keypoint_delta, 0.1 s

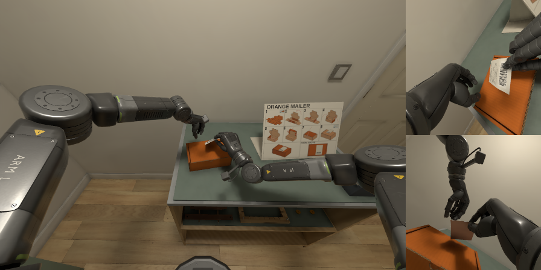R 63 423 468, -44 49 75, -18 -87 46, 0, tips 15 41 124, 17 52 125, 6 44 66, -10 42 58, -21 41 53. L -24 442 527, 0 100 0, -49 0 -87, 22, tips 15 -28 124, 21 -65 126, 4 -66 125, -12 -66 122, -27 -68 109. Base. Head 0 38. Camera 1396, 0 65 76, 100 0 0

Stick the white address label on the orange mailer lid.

R500514499501504499499496503t501503499i501496499m500500500r500500500l501500500 L515511500503499504498499496t500500500i500501499m500501500r500500500l500499500 B500500500 E500500
